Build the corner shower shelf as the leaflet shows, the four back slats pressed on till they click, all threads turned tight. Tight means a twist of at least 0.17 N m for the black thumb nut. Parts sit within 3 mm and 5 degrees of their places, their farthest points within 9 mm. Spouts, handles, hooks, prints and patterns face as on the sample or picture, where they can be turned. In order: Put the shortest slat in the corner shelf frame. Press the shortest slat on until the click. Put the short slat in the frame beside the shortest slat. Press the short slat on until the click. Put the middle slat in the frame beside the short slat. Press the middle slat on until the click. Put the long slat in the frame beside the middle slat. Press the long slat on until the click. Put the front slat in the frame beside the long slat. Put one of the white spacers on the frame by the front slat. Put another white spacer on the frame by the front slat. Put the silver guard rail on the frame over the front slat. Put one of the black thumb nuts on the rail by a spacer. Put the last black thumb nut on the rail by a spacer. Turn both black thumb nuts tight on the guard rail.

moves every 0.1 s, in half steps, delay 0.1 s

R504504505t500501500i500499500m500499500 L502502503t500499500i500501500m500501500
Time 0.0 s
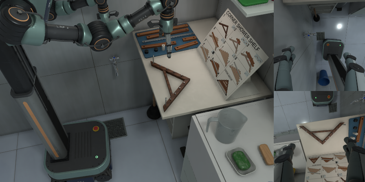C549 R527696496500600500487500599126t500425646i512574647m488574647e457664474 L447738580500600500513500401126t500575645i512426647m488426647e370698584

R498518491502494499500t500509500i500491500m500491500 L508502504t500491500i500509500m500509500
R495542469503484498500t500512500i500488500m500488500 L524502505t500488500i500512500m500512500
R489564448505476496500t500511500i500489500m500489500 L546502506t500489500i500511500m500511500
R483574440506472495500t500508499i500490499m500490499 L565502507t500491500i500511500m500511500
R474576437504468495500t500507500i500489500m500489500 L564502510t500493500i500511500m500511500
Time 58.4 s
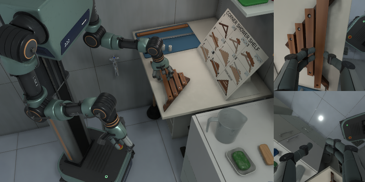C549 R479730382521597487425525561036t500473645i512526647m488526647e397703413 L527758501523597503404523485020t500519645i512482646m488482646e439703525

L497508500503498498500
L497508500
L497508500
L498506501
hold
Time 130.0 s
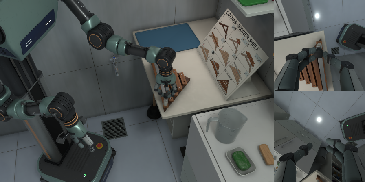C549 R442730385521597487425525561036t500473645i512526647m488526647e359703416 L526744460503600500400503504016t500517645i512484646m488484646e453680496

L497500502
hold
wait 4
L498498504
hold
hold
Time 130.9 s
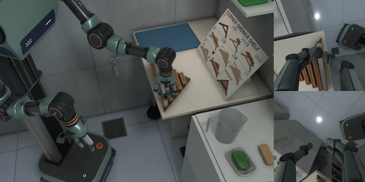C549 R442730385521597487425525561036t500473645i512526647m488526647e359703416 L526745461503600500400503504016t500517645i512484646m488484646e453681496

L498498501
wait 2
L497500500502502499500
L497504500504502499500
L497506500504500499500
L498506501
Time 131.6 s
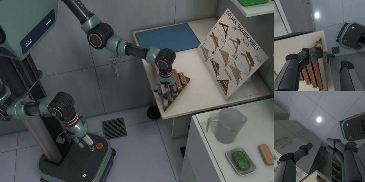C549 R442730385521597487425525561036t500473645i512526647m488526647e359703416 L526746460503600502400503505016t500517645i512484646m488484646e453680495

L498506501
L498506501
hold
L497502502
hold
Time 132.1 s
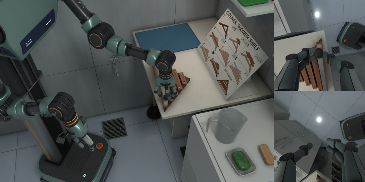C549 R442730385521597487425525561036t500473645i512526647m488526647e359703416 L526747460503600503400503504016t500517645i512484646m488484646e453680495

hold
Lt500489496i500510496
hold
Lt500495498i500505498m500506498
L498500501t500499500i500500501m500500501
Lt500501500i500498500m500498500
Lt500502500i500497500m500497500
L497492502499496498500t500504500i500496500m500496500
L498482501500492500500t500505500i500495500m500495500
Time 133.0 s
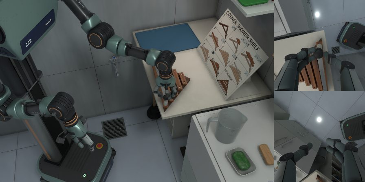C549 R442730385521597487425525561036t500473645i512526647m488526647e360703416 L526747460504600503400504503021t500519645i512481647m488481647e453680495

L499472508500484500500
L500468520500474500500
L499476533500468500500i500499500
L502480536500466500500
L501486539500466500500
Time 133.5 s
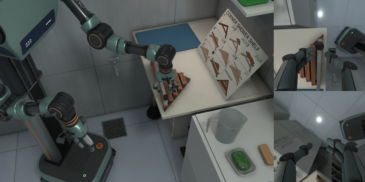C549 R442730385521597487425525561036t500473645i512526647m488526647e359703416 L526741466503600503402503480029t500523645i512477647m488477647e452682498

L503488538500466500500
L503490538500466500500
L501490539500466500500
L500490537500466500500
L501488542500466500500
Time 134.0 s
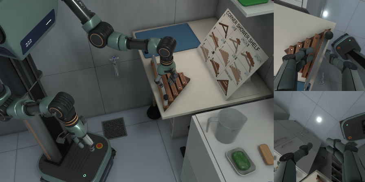C549 R442730385521597487425525561036t500473645i512526647m488526647e360703416 L527739476502600504413503451029t500523645i512477647m488477647e452685504

L500490537500472500500
L501492532500480500500
L500494520500490500500
hold
hold
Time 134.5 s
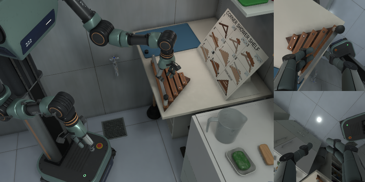C549 R442730385521597487425525561036t500473645i512526647m488526647e360703416 L528737482501600504422503438029t500523645i512477647m488477647e453686508

hold
L498498501
B500500501
B500500509
B500500523
B500500539
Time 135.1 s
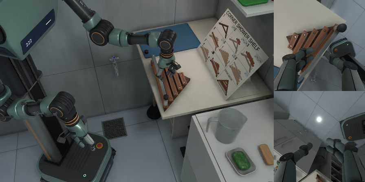C549 R445730387522597488423525559036t500473645i512526647m488526647e361703416 L527737487501600504424504435029t500523645i512477647m488477647e452686511

B500500552
B500500563
B500500570
B500500572
B500500569
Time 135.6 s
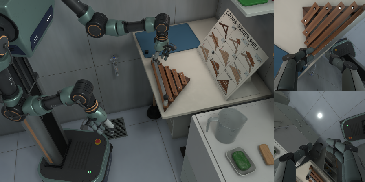C549 R464730406524597493412525540036t500473645i512526647m488526647e376703416 L521737523500600504440503420029t500523645i512477647m488477647e442686528

B500500561
B500500548
B500500535
B500500519
hold
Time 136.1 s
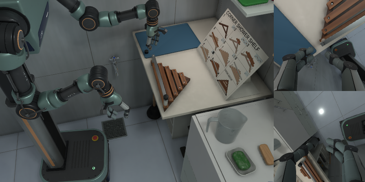C549 R474730422525597497406525525036t500473645i512526647m488526647e386703417 L512737546499600504454503411029t500523645i512477647m488477647e433686539

hold
hold
hold
hold
L497500502
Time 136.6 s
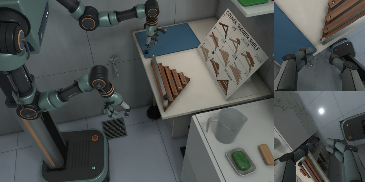C549 R474730422525597497406525525036t500473645i512526647m488526647e386703417 L512737546499600504454503411029t500523645i512477647m488477647e433686539

L493508510500494500500
L490516520500488500500
L487524529499478498500
L486530535499470498500
L486532538499466498500
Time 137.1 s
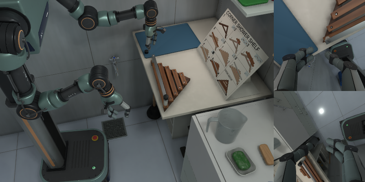C549 R474730422525597497406525525036t500473645i512526647m488526647e386703417 L510742552499600504467503405029t500523645i512477647m488477647e431687543

L486530535499464498500
L485530533499464498500
L484528532499464498500
L487528532500464497500
L485530533502466499500
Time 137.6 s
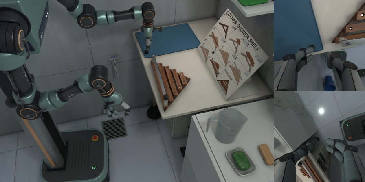C549 R474730422525597497406525525036t500473645i512526647m488526647e386703417 L507751561499600503500503400029t500523645i512477647m488477647e428689549

L485532533500466500500
L487530532499468498500
L491528524500476497500
L494524512502486499500
L495514504500492500500
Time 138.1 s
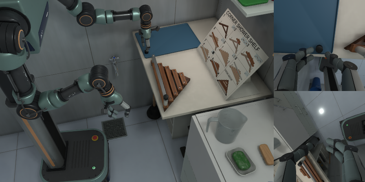C549 R474730422525597497406525525036t500473645i512526647m488526647e386703417 L504759568499600503524503403029t500523645i512477647m488477647e427689553

L497504500
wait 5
L499498498
hold
hold
hold
L500510497
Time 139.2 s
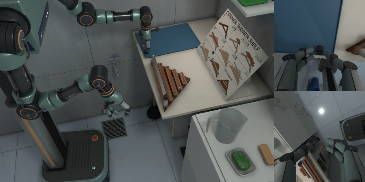C549 R474730422525597497406525525036t500473645i512526647m488526647e386703417 L504760567499600502525502403029t500523645i512477647m488477647e427689553

L504522495
L502522496
L499514498502502499500
L499506498
L497502500
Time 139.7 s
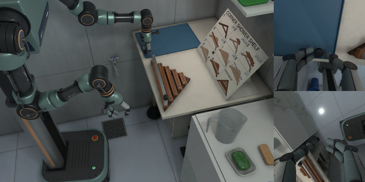C549 R474730422525597497406525525036t500473645i512526647m488526647e386703417 L505765567499600503525503403029t500523645i512477647m488477647e429688552

L497500500
hold
hold
hold
R522502503 Lt500492500i500509500m500509500
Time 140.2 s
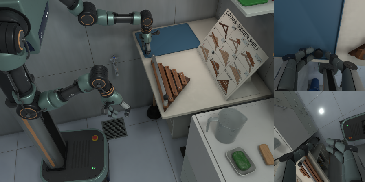C549 R474730422525597497406525525036t500473645i512526647m488526647e386703417 L505765567500600503525503403029t500523645i512477647m488477647e429688552

R549504509 L497500500t500498500i500502500m500502500
R579508516501496504500 Lt500494498i500505498m500505498
R600512521502494509500 L500502500t500495500i500506500m500506500
R609512529501492512500 Lt500496500i500505500m500505500
R603512536501490514500 L500496500t500501500i500500501m500499500
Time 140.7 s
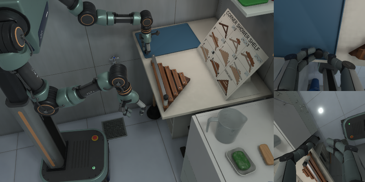C549 R495733427519598498404519522036t500473645i512526647m488526647e409701423 L505765567500600503525503403018t500518645i512483647m488483647e429688552

R597512548501488514500 Lt500496498i500503498m500503498
R589512561501488514500 L496494501500498500500t500490496i500506497m500507497
R579512576501490514500 L497480500500494500500t500488495i500508496m500508497
R566512586501490514500 L496468498500488500500t500488496i500509497m500509497
R554514587500492510500 L498458497500478500500m500509497
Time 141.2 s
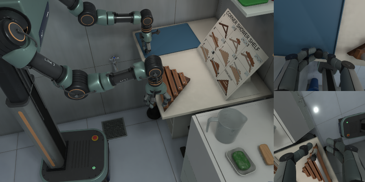C549 R518737444504600500401504512036t500473645i512526647m488526647e437688434 L505762567500600503529503404016t500517644i512483646m488483646e428688552

R544514584500494507500 L498456494500470500500
R533516568501496504500 L502456486500466500500
R520518545501498502500 L505462476500466500500
R509516523 L509464468500464500500
L510470463500464500500
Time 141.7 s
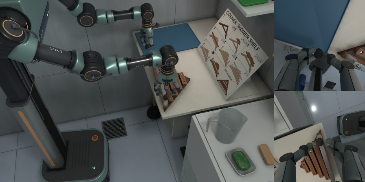C549 R527742460500600500400500509036t500473645i512526647m488526647e449675441 L507752563499600503556503417016t500517645i512483646m488483646e428689550

R499500498 L510476460500462500500
R496500498 L512480462500462500500
L511480464500464500500
L512480462500464500500
L510480460500462500500
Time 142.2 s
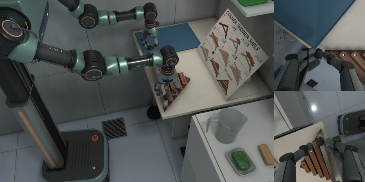C549 R527742460500600500400500509036t500473645i512526647m488526647e449675441 L510747553498600502581503441016t500517645i512483646m488483646e432687544

L512478459500464500500
L512478459500464500500
L512480456500464500500
L510486460500472500500
L509494468500480500500
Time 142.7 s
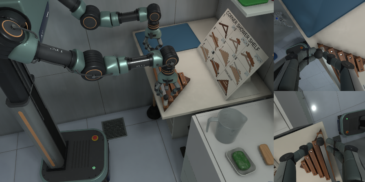C549 R527742460500600500400500509036t500473645i512526647m488526647e449675441 L514742542497600501595503469016t500517645i512483646m488483646e436684538

L504504482
L500508493
L497508500500500500500
hold
hold
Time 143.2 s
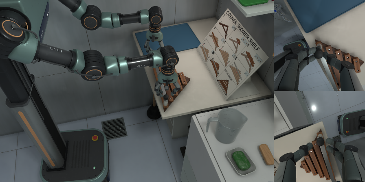C549 R527742460500600500400500509036t500473645i512526647m488526647e449675441 L515744540497600501596503474016t500517645i512483646m488483646e437683537

L497498500
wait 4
R496496498
R495494496
R492492496
R492494496
hold
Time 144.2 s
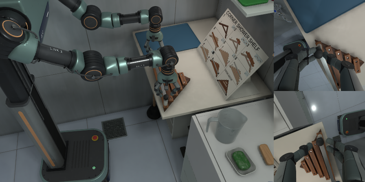C549 R526741460500600500400500509036t500473645i512526647m488526647e448676441 L515744540497600501596503474016t500517645i512483646m488483646e437683537

hold
hold
R500512500 L497500500500500497500
R501526502 L497504500
R498526501 L496506498500500497500
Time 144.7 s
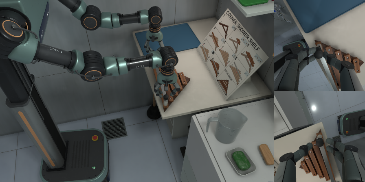C549 R527744460500600500400500509036t500473645i512526647m488526647e449675441 L515745540498600501596502474016t500517645i512483646m488483646e436684537

R497518500500500500500 L496506498
R496510498 L497506500
L497506500
hold
L497502500
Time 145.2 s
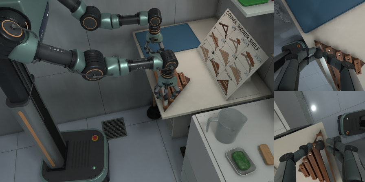C549 R527747460500600500400500509036t500473645i512526647m488526647e450674441 L515747540499600501596502474016t500517645i512483646m488483646e436684536

hold
hold
hold
R497498500500502500500t500508500i500492500m500492500 L497498500499502498500t500487495i500511496m500510497
R498498501500504500500t500511500i500488500m500488500 L496498501499504498500m500511496
R498496501500506500500t500511500i500488500m500488500 L496498501499506498500
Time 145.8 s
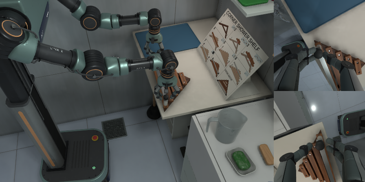C549 R527747460500600500400500510030t500476645i512523647m488523647e450674441 L515747540499600501596501473016t500516645i512483646m488483646e435684537

R497496500500514500500t500501500i500499500m500499500 L494498499499514498500
R496496498500550500500t500505498i500496498m500496498 L496498498499550498500
R496496498500588500500t500510495i500492496m500492496 L496498498500588500500
R496498498500608500500t500514494i500489495m500488495 L496498498500608500500
R496498498500610500500i500491497m500489496 L496498498500612500500
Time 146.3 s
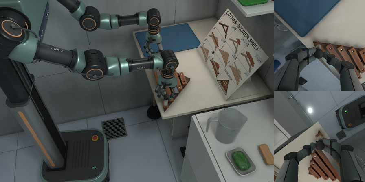C549 R527747460499600500414499552016t500483644i512516646m488517646e451674441 L515747540500600500575500434016t500517645i512484646m488484646e434685537

R496496498499612498500 L496498498500614500500
R496496498499610498500m500489497 L496498501500610500500
R494496499500612500500 L496498501500612500500
R494496499500610500500 L496498501500610500500
R493498498500612500500 L496498501500612500500
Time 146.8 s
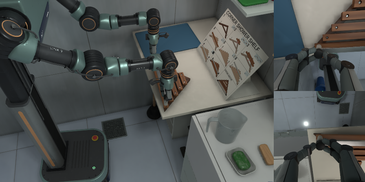C549 R526747460500600500499500600015t500483644i512515646m488517646e450674441 L514747539500600500483500402016t500517645i512484646m488484646e434685537

R494496499500610500500 L496498501499610498500
R494496499500610500500 L496498501499610498500
R494496499500612500500 L496498501500612500500
R494496499500612500500 L498498501501612502500
R497496500500610500500 L498498501500610500500
